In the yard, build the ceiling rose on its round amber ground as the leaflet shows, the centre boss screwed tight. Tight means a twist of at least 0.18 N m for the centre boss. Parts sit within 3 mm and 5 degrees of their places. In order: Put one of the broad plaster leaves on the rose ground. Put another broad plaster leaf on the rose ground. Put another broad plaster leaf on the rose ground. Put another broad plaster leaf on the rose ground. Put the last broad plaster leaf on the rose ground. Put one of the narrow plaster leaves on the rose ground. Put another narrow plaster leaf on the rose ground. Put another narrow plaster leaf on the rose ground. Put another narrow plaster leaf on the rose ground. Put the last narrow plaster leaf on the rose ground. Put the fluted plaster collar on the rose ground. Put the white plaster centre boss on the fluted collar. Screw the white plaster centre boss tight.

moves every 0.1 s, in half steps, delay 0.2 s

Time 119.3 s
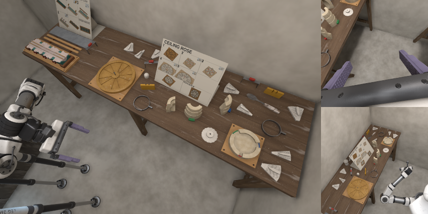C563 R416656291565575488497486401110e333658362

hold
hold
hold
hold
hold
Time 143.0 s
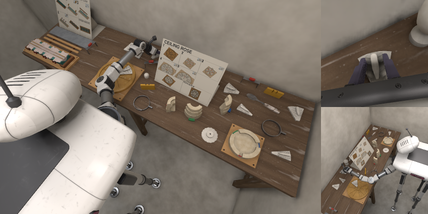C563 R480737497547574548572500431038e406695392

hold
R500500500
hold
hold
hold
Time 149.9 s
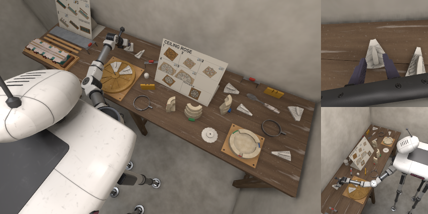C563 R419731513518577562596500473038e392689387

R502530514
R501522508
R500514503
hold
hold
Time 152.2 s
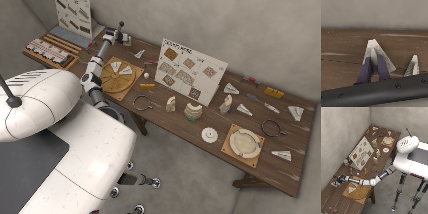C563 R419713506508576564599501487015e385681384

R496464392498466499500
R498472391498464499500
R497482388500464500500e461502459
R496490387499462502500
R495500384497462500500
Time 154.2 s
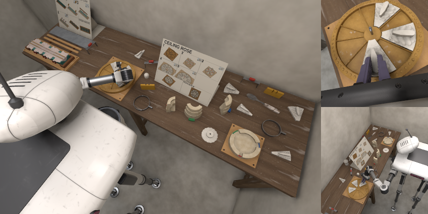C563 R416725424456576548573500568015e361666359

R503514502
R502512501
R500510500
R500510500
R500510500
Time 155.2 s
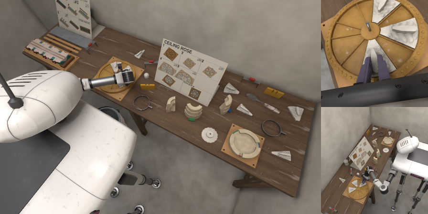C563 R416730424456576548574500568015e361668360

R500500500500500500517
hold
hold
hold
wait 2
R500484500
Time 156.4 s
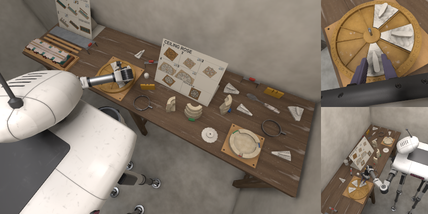C563 R419718424458577548575500566032e362663360

R592446494492512494500e553428550
R597452490491514493500e553460550
R599454492491516493500
R599456492489518494500
R601460491489518494500
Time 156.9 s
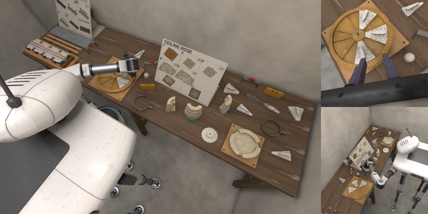C563 R440705422467582547582500558038e374649372

R601464491488518493500
R593472492489518494500
R577480493491516495500
R551488494495510496500
R522494497497504498500
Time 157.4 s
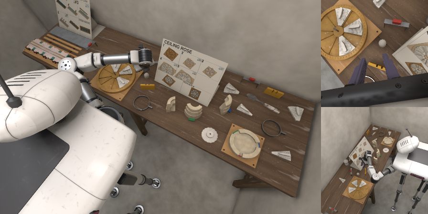C563 R466695420479588543590500543038e389645383

hold
hold
hold
hold
hold
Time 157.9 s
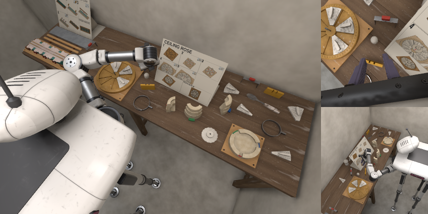C563 R469694419481589542591500541038e391645385

B500498500
B501495500
B501492500
B502488500
B503484500
B503480500
B504477500
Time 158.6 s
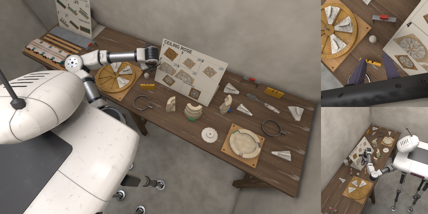C563 R473694418481589542591500541038e395645383

B504474500
B505471500
B505468500
B505465500
B506463500
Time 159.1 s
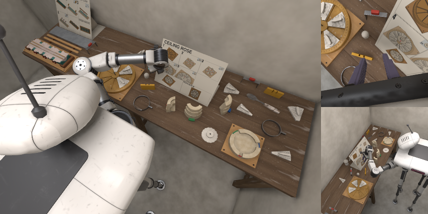C563 R487694413481589542591500541038e408645378

B506461500
B507459500
B507457500
B507456500
B507455501
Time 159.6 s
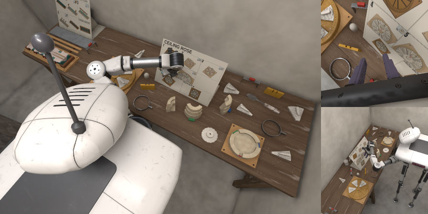C563 R504694406481589542591500541038e428645370

B507454501
B507453500
B507452500
B508452500
B508452500
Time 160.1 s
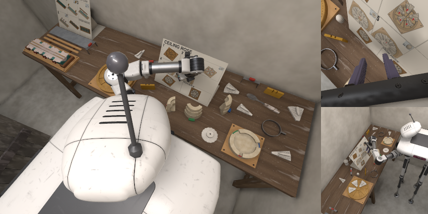C563 R526694397481589542591500541038e450645361

B508453500
B507454500
B507456500
B507457500
B507459500
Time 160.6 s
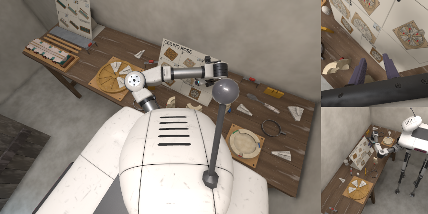C563 R551694388481589542591500541038e473645353

B506460500
B506462500
B505465500
B505468500
B505471500
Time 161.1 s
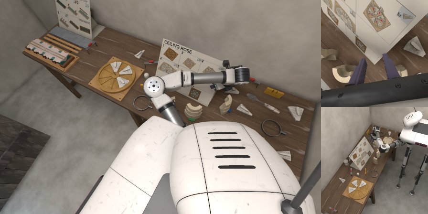C563 R570694380481589542591500541038e492645346

B504473500
B504476500
B503480500
B503483500
B502487500
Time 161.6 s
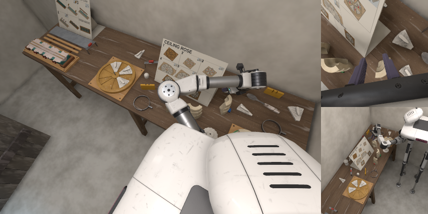C563 R583694376481589542591500541038e505645341

B502490500
B501494500
hold
hold
R504498501
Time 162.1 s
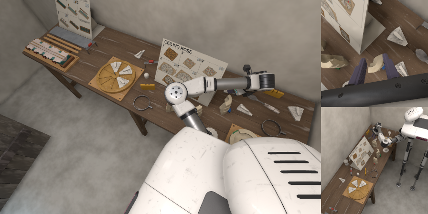C563 R587694374481589542591500541038e509645339

R530494498496506499500
R561490495492512497500
R590488493488518496500
R604490491487520494500
R611494489485522496500
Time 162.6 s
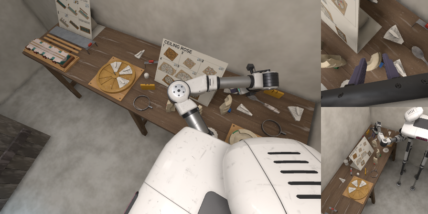C563 R595693373484590540593500536038e517645344

R611498489485522496500
R611502489485522496500
R610508490485522496500
R610514490485522496500
R608518489487520497500
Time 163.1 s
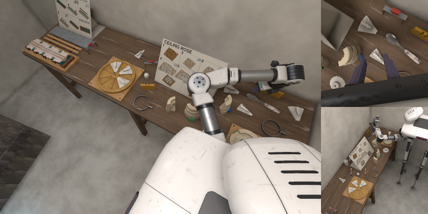C563 R624692371494595529598501517038e540646352

R608524489487520497500
R607530488486520499500e595532506
R603536490486520499500e596536502
R601540491487520500500
R599544492487518500500
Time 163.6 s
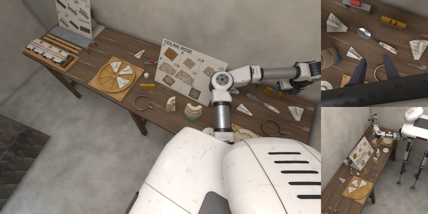C563 R652698368500599517600501499038e565653354

R597548490490518500500
R594554491490516500500
R592558494490516500500
R586566495492514501500
R576572494492512501500
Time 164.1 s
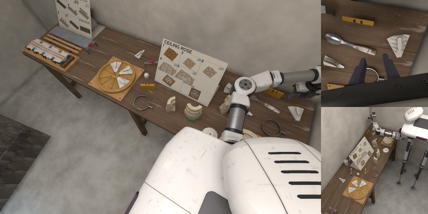C563 R677710366501600505599500483038e590661349

R555568495494508501500
R531558499498506499500
R513534503501502498500
hold
hold
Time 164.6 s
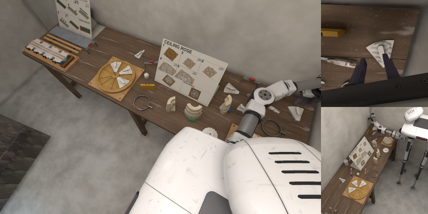C563 R691727364500600500597500475038e604669342

hold
R505508494500498500500
R512518489500496500500
R515528484500494500500
R514532486
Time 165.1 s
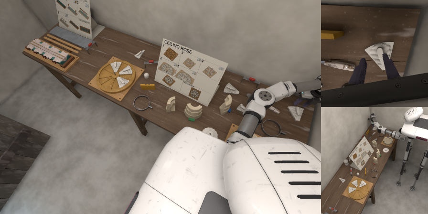C563 R693729364500600500597500476038e605670341

R510534490500496500500
R507534495
R502530497
R501522498
R500510500
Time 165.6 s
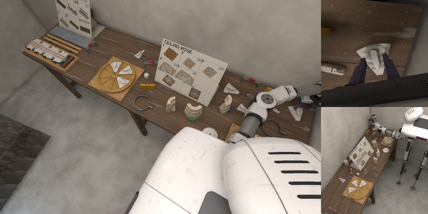C563 R695736361500600500598500479038e608674340

R500504500
hold
R500500500500500500462
hold
hold
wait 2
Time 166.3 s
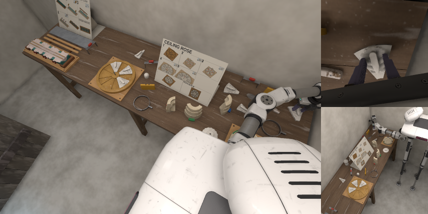C563 R695739361500600500598500479038e608675340

hold
hold
hold
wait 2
R500468500
R499432502500498500500
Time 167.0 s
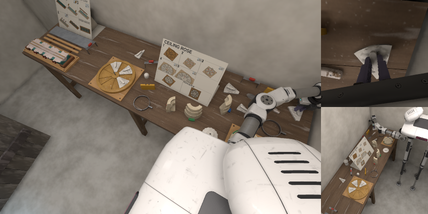C563 R695739361500600500598500479015e608675340

R489404501501490498500
R473400502500482500500
R444410506500478500500
R418424509499476502500
R402436511499472502500e401474544
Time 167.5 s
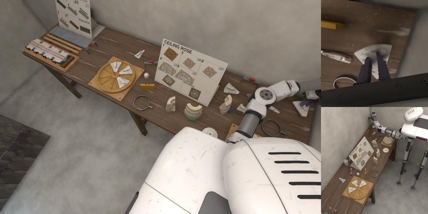C563 R687716362501600501600499492015e601664344

R397442510497470500500e398480539
R394450511499470502500
R393454512499468502500
R389460511499466502500
R388468513499466502500
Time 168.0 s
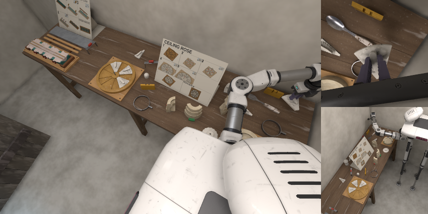C563 R664703365501600501599499515015e575657353

R386474511499464502500
R385478513497464500500e389480498
R382482513497462500500e385466487
R382484513499462502500
R383488512500460500500
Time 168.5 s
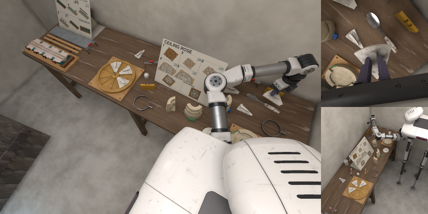C563 R634696368500600501589499546015e546652354

R385490513500460500500
R385492513499460502500
R385492513499460502500
R385494513500460500500
R385496513498460499500e406508451
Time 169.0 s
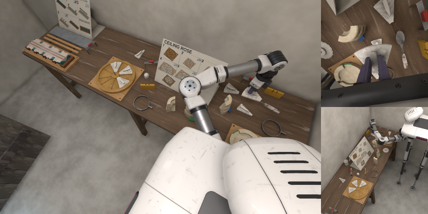C563 R604693371500600501568499574015e519648345

R388496513497460500500
R389498511499460502500
R389498511500460503500
R389498511500460500500
R389500514500460500500
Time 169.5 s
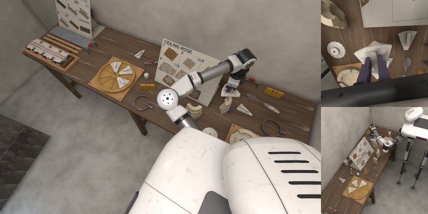C563 R575693374500600500537500593015e497649331

R389502514500460500500
R388502513499460502500e451480430
R386502511499460502500e456476429
R386502511500460500500
R386504511500460500500
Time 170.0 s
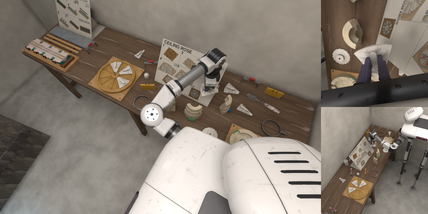C563 R543693377500600500498500600015e483647314

R385508513500460500500
R389508514502462501500
R406506512502468501500
R428504507499476502500
R461504504499486502500
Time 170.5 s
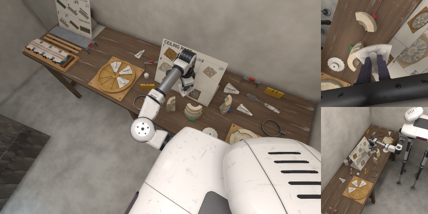C563 R518695380500600501468500595015e475647301

R486502502
hold
hold
hold
hold
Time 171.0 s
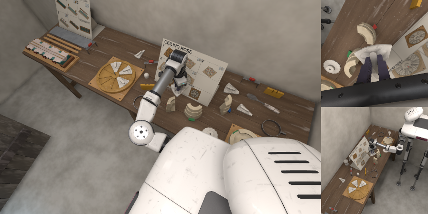C563 R513695380500600500463500593015e475647299

B500503500
B500508500
B500515500
B499521500
B499527500
B499531500
B499536500
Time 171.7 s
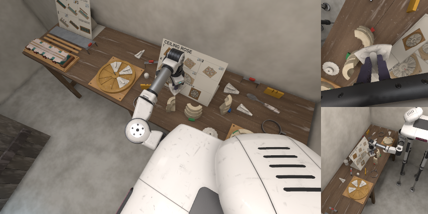C563 R506695384500600500463500593015e467647303

B499539500
B499542500
B499543500
B498544500
B498543500
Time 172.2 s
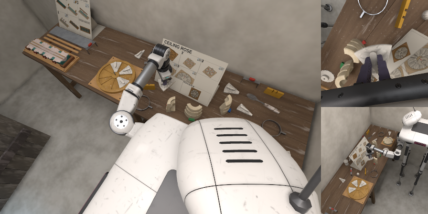C563 R490695393500600500463500593015e450647313

B499542500
B499540500
B499537500
B499534500
B499529500
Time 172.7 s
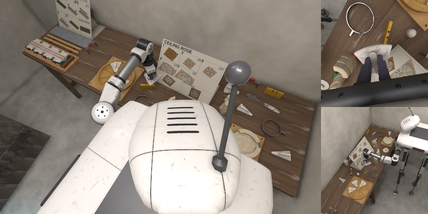C563 R470695403500600500463500593015e431647323

B499524500
B499518500
B500512500
hold
hold
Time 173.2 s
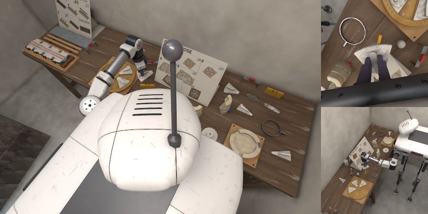C563 R459695409500600500463500593015e421647328

hold
hold
hold
hold
hold
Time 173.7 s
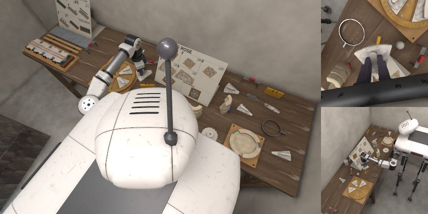C563 R459695409500600500463500593015e421647328

R470502502500490500500
R438506507500480500500
R412512511500472500500
R400514513500470500500
R396518512500468500500
